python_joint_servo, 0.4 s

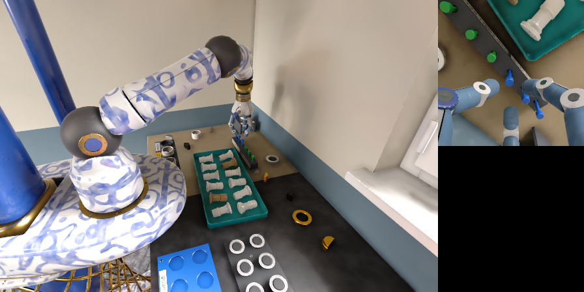R joints -19 67 50 70 -51 65 -48, 477 409 891, 0 0 -100, -50 87 0, 30, tips 0 -23 147, 19 11 147, -20 11 146. Torso joints 583. Base. Camera 271 -433 1354, 10 84 -53, 99 -14 -3
arm.servo_j([-0.327, 1.162, 0.879, 1.222, -0.891, 1.139, -0.843])
arm.gripper.move(0.030)
arm.move_thumb(0.000, -0.023, 0.147)
arm.move_index(0.019, 0.011, 0.147)
arm.move_middle(-0.020, 0.011, 0.146)
torso.move(0.583)
base.move(0.000, 0.000, 0.000)

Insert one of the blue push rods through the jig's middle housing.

arm.servo_j([-0.344, 1.216, 0.844, 1.207, -0.913, 1.088, -0.841])
arm.move_index(0.020, 0.012, 0.147)
arm.move_middle(-0.020, 0.011, 0.147)
